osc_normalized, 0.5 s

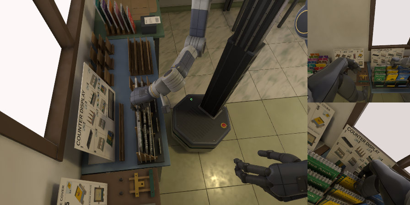R 563 -106 1019, 11 -10 -99, 74 -66 15, 0, tips 15 38 124, 17 57 125, 7 44 66, -9 40 59, -20 38 55. L 531 309 1286, -13 -55 -83, -93 34 -9, 57, tips 15 -11 124, 24 -82 125, 6 -83 125, -10 -40 66, -22 -39 60. Base. Camera 768 221 1750, -33 -36 -87, -72 69 -1

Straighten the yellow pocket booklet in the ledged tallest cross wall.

[-0.001, -0.006, -0.029, 0.000, 0.000, 0.000, 1.00, 0.000, 0.000, 0.000, 0.000, 0.000, 0.000, 0.000, 0.000, 0.000, 0.000, 0.000, 0.000, 0.000, 0.000, 0.000, 0.000, 0.000, 0.000, 0.000, 0.000, 0.000, -0.18, 0.000, 0.000, 0.000, 0.000, 0.000, 0.000, 0.000, 0.000, 0.000, 0.000, 0.000, 0.000, 0.000, 0.000, 0.000, 0.000, 0.000, 0.000]
